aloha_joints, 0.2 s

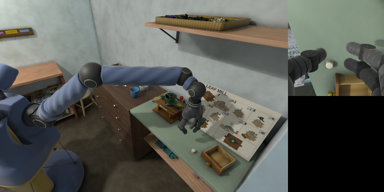R joints 8 133 -75 52 -58 70 101, 59 -1170 108, 4 -4 -100, 53 -85 6, 30, tips 0 -27 177, 15 26 179, -15 25 178. Torso joints 272. Base. Camera -510 -1015 699, 82 14 -56, 16 -99 -2
[0.139, 2.314, -1.315, 0.916, -1.017, 1.221, 1.757, 0.20, 0.000, -0.027, 0.177, 0.015, 0.026, 0.179, -0.015, 0.025, 0.178, 0.272, 0.000, 0.000, 0.000]

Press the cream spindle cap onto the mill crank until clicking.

[0.195, 2.281, -1.412, 0.896, -0.921, 1.218, 1.617, 0.20, 0.000, -0.027, 0.177, 0.015, 0.026, 0.179, -0.015, 0.025, 0.178, 0.272, 0.000, 0.000, 0.000]
